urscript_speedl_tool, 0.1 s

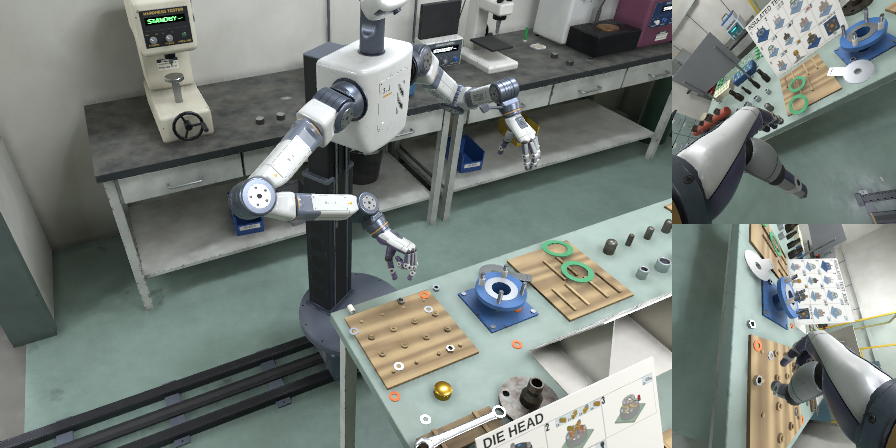R 178 1018 1076, 3 88 -47, 98 -12 -16, 14, tips 15 26 124, 15 68 125, 6 43 74, -10 40 66, -21 39 60. L 576 889 1488, 0 100 0, -56 0 83, 96, tips 15 12 123, 21 -106 124, 4 -106 125, -13 -107 122, -28 -104 102. Base. Camera 1906, 0 61 79, 100 1 0

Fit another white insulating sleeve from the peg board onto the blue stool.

speedl(in_tool([-0.009, -0.219, 0.037, -0.21, -0.30, -0.61]), a=5) # right
rq_move(217) # right
set_thumb([0.000, 0.000, 0.000]) # right
set_index([0.000, 0.000, 0.000]) # right
set_middle([0.000, 0.000, 0.000]) # right
set_ring([0.000, 0.000, 0.000]) # right
set_little([0.000, 0.000, 0.000]) # right
speedl(in_tool([0.000, 0.000, 0.000, 0.00, 0.00, 0.00]), a=5) # left
rq_move(0) # left
set_thumb([0.000, 0.000, 0.000]) # left
set_index([0.000, 0.000, 0.000]) # left
set_middle([0.000, 0.000, 0.000]) # left
set_ring([0.000, 0.000, 0.000]) # left
set_little([0.000, 0.000, 0.000]) # left
set_base([0.000, 0.000, 0.00])
